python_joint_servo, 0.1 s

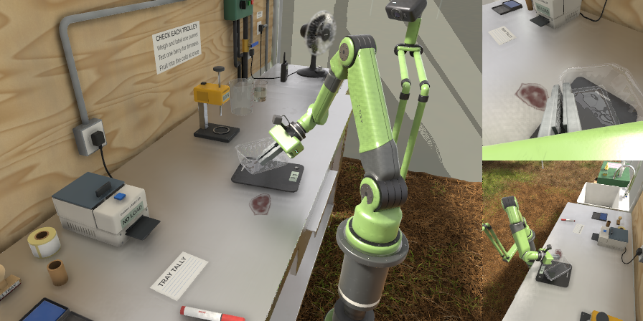R joints 51 30 121 48 72 -2, 359 -141 94, 61 55 -58, 76 -62 22, 5. Camera 36 734 647, 34 -79 -50, -92 -39 -1
arm.servo_j([0.896, 0.525, 2.106, 0.846, 1.259, -0.026])
arm.gripper.move(0.005)

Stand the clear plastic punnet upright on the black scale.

arm.servo_j([0.894, 0.549, 2.113, 0.869, 1.244, -0.055])
arm.gripper.move(0.002)
